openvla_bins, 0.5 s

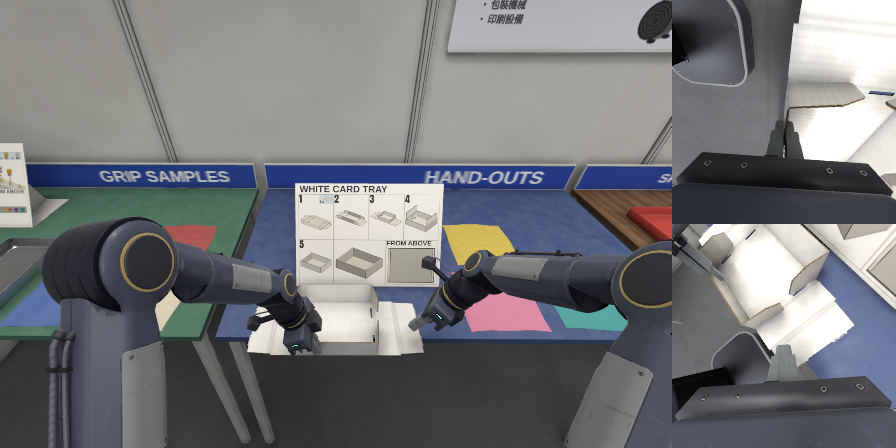R 187 238 741, -49 65 59, 52 -33 79, 0. L -46 290 736, 34 75 57, 0 -61 80, 2. Base. Camera 1511, 0 -80 -61

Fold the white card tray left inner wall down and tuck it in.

140 133 126 111 162 171 0 128 128 128 128 128 128 0 128 128 128
